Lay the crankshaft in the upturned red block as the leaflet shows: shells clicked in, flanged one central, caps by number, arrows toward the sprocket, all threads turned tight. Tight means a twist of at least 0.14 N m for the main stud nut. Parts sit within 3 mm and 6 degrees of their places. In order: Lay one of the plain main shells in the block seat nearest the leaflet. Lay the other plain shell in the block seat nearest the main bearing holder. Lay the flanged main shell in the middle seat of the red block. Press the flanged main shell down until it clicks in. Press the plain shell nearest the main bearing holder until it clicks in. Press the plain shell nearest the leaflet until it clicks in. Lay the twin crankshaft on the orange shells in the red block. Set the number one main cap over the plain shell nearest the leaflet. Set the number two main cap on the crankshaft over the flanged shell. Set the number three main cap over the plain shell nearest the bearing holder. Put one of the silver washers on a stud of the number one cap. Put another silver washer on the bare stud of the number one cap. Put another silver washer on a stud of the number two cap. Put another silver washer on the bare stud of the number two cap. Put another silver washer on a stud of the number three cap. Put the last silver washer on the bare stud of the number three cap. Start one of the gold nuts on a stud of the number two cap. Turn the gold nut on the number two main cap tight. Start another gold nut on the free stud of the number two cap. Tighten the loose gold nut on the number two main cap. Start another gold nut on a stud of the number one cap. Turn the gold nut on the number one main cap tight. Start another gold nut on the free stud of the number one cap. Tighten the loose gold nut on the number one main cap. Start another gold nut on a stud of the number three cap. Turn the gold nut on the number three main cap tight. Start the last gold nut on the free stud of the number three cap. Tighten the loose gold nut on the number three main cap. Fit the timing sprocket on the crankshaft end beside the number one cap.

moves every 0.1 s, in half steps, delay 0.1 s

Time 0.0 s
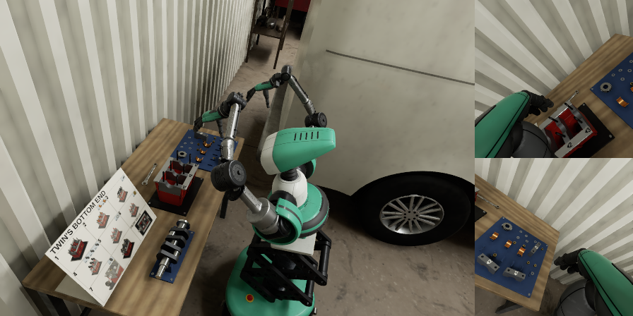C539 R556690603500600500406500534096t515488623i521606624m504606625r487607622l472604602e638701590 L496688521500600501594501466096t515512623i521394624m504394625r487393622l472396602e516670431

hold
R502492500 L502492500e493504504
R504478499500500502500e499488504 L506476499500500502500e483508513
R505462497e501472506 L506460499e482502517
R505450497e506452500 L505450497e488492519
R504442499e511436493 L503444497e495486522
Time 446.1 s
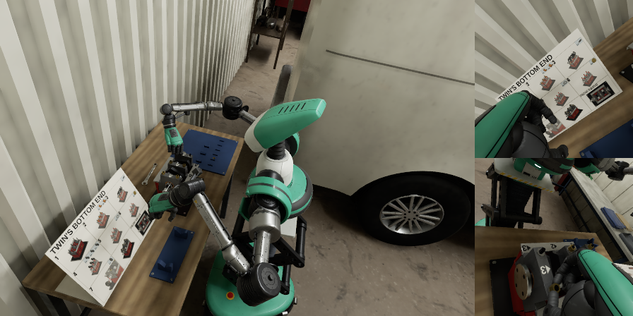C539 R458734531499600501543502410001t518535605i518558607m507544572r490540564l479539558e520687575 L464707413500600500597500476022t515479624i515428625m506457574r490460566l479461560e542692349

R500496504498618501500t502515493i503485492m500500497r500500497l501500498
R500496504499614503500m500500497l500500498e583478558
R500496504497610504500m500500497r500500497l500500498e572464541
R502496504497598504500i503484491m500500497l500500498
R501498502497588504500m500500497r500501497l500501498e537458509
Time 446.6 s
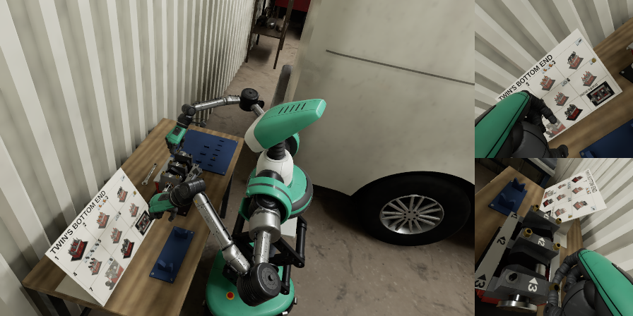C539 R458734532500600502450502413000t518535606i519557608m507544568r490540561l479540554e541681592 L464707412500600500597500476022t515479624i515428625m506457574r490460566l479461560e542692349

R501498502499584503500
R501498502501582502500m500500497r500501498l500501498
R501498502500582500500e496490495
R501498502500586500500m500501498r500501498l500501499e477514493
R501498502501598502500
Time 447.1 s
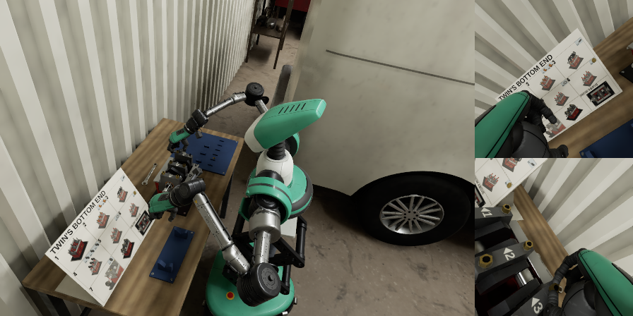C539 R458734532500600501401501483000t518535606i519557608m507544563r490541557l478541551e546673593 L464708412500600500597500476022t515479624i515428625m506457574r490460566l479461560e542692349

R503498501501608502500
R503498501501614502500t502515491i503485490r500502499e430472440
R501498502501616502500
R501498502500618500500e425476416
R503498501500618500500
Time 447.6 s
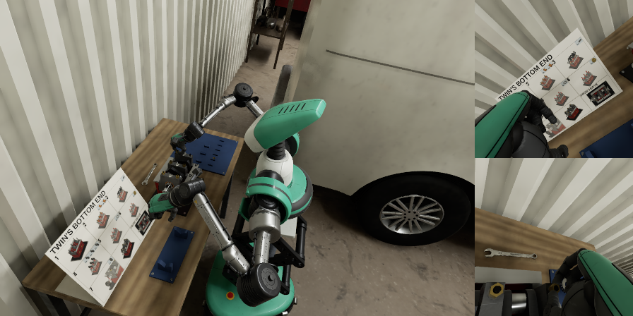C539 R458734532500600500427499568001t517535606i518557608m507545563r490543556l478542551e530670581 L464708412500600500597500476022t515479624i515428625m506457574r490460566l479461560e542692349

R503498501502618499500e441486413
R503498501501610497500e455472410
R503496501501570497500
R501496502499526498500
hold
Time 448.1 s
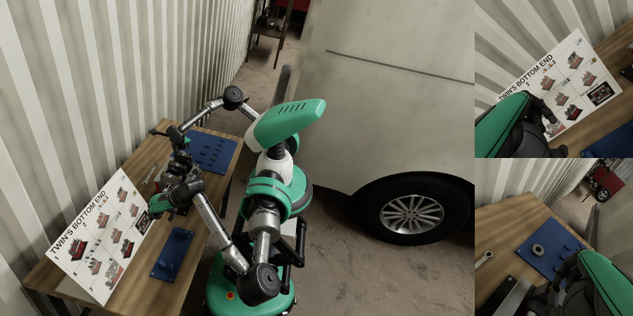C539 R459734531500600501515499599001t517535606i518556608m507545563r490543556l478542551e517665561 L463708412500600500597500476022t515479624i515428625m506457574r490460566l479461560e542692349

R502496504
R503498501500500500500
hold
hold
R501498502
Rt503514493i503487492
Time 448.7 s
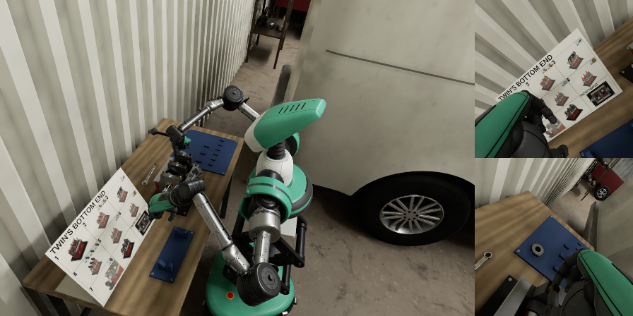C539 R459734531499600501515499599001t517535606i518556608m507545563r490543556l478542551e517665560 L464708413500600500597500476022t515479624i515428625m506457574r490460566l479461560e542692349

R501498502499498498500t501506497i501494497
Rt500499500i500501500
R501496502498494496500
R501496502498486496500t500498500i500502500
R500494504499462498500t500497500i499503500
R500492504500434500500t500495500i499505500
